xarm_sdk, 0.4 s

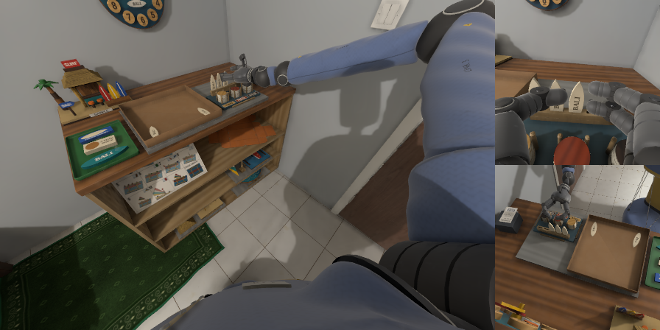R 1068 -140 134, 86 47 -19, 48 -88 2, 28, tips 0 -26 158, 15 24 160, -15 24 160. Base. Camera 132 -24 456, 65 -15 -74, -23 -97 0
arm.set_servo_cartesian([1068.3, -140.3, 134.3, 174.0, -79.1, 34.7])
arm.set_gripper_position(154)
arm.move_thumb(0.0, -25.7, 158.4)
arm.move_index(15.2, 24.1, 160.4)
arm.move_middle(-15.2, 24.5, 160.1)
base.move(0.0, 0.0, 0.0)

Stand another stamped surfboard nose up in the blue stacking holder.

arm.set_servo_cartesian([1065.4, -142.8, 137.3, 175.3, -75.7, 33.5])
arm.set_gripper_position(153)
arm.move_thumb(0.0, -26.0, 158.4)
arm.move_index(15.2, 24.2, 160.3)
arm.move_middle(-15.2, 24.6, 160.0)
base.move(-0.1, 0.0, 0.0)
